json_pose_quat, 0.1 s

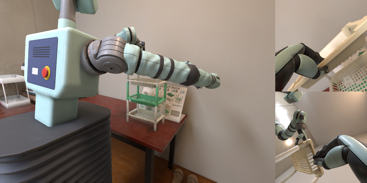R 570 -315 1055, 14 98 -17, -22 19 96, 0, tips 12 34 104, 20 39 105, 5 41 105. L 531 -81 1117, 41 6 -91, -90 -12 -42, 0, tips 12 -33 104, 20 -41 105, 5 -43 105. Base. Camera -263 -567 1109, 81 53 -24, 55 -83 2
{"right": {"position": [0.570, -0.315, 1.055], "rotation": [0.124, -0.041, 0.763, 0.633], "gripper": 0.000, "thumb": [0.012, 0.034, 0.104], "index": [0.020, 0.039, 0.105], "middle": [0.005, 0.041, 0.105]}, "left": {"position": [0.531, -0.081, 1.117], "rotation": [0.162, -0.735, 0.644, -0.140], "gripper": 0.000, "thumb": [0.012, -0.033, 0.104], "index": [0.020, -0.041, 0.105], "middle": [0.005, -0.043, 0.105]}, "base": [0.000, 0.000, 0.000]}

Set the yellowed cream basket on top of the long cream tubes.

{"right": {"thumb": [0.013, 0.037, 0.103], "index": [0.020, 0.040, 0.105], "middle": [0.005, 0.039, 0.104]}, "left": {"position": [0.534, -0.080, 1.114], "thumb": [0.017, -0.056, 0.093], "index": [0.014, -0.024, 0.095], "middle": [0.004, -0.031, 0.097]}}
